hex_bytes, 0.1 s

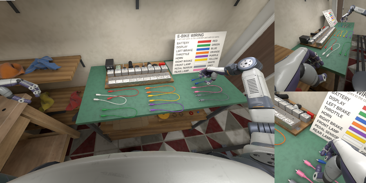R 458 463 459, -28 96 -8, -28 0 96, 16, tips 17 24 106, 17 67 108, 6 44 74, -10 40 66, -21 39 60. L -495 357 241, 50 84 -22, -61 15 -78, 24, tips 15 -28 124, 21 -66 125, 4 -66 125, -12 -67 122, -27 -69 109. Base. Camera 540, 0 79 61, 100 0 0

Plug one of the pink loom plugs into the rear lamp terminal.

7EF7FE834800800800DA480080080080A7E27F4800800800800800800800800800800800800800800800C1A800800800800800800800800800800800800800800800800800800
